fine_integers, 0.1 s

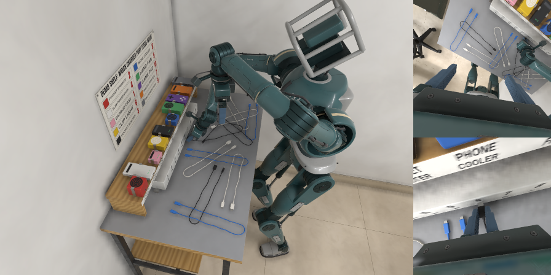R 525 -193 32, 50 -18 -85, -32 -95 1, 15. L 404 103 464, 0 0 -100, 0 -100 0, 110. Base. Camera 502 833 1060, -5 -70 -71, -100 8 -1
52511,-19303,3233,28914,-4738,8263,1484,40371,10280,46355,31407,18,2,11000,0,0,0

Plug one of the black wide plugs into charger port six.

53191,-19556,3331,28908,-4733,8300,0,40370,10283,46356,31407,17,2,11000,3,-1,0
